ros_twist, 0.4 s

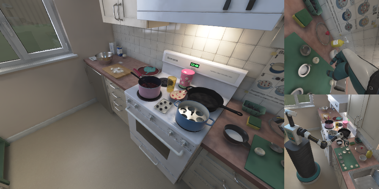R 333 -746 1074, -40 -30 -87, 60 -80 0, 10, tips 14 29 125, 15 64 126, 7 44 74, -10 40 66, -22 39 59. Base. Head 2 38. Camera 77 -4 1564, 79 3 -62, 3 -100 0

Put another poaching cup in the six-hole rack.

twist: {linear: {x: -0.001, y: -0.003, z: -0.031}, angular: {x: 0.00, y: 0.00, z: 0.00}}
gripper: {position: 0.010}
thumb: {thumb_x: 0.000, thumb_y: 0.000, thumb_z: 0.000}
index: {index_x: 0.000, index_y: 0.000, index_z: 0.000}
middle: {middle_x: 0.000, middle_y: 0.000, middle_z: 0.000}
ring: {ring_x: 0.000, ring_y: 0.000, ring_z: 0.000}
little: {little_x: 0.000, little_y: 0.000, little_z: 0.000}
cmd_vel: {linear: {x: 0.000, y: 0.000}, angular: {z: 0.000}}
head: {pan: 0.00, tilt: 0.00}
